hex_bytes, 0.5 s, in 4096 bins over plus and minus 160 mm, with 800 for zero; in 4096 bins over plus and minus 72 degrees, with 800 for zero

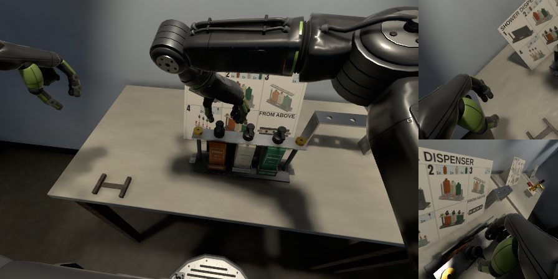R 37 334 361, 1 100 0, 96 -1 28, 47, tips 15 16 124, 21 78 125, 4 78 125, -12 78 121, -27 80 109. L -328 261 342, 1 100 0, -29 0 -96, 33, tips 15 -23 125, 23 -71 125, 7 -71 125, -10 -40 66, -21 -39 59. Base. Head 7 50. Camera 570, 0 77 64, 100 0 0

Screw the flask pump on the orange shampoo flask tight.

506CC46798018003E681880080080080080080080080080080080080080080080080C7FE7FC800800800A89800800800800800800800800800800800800800800800800800800800800
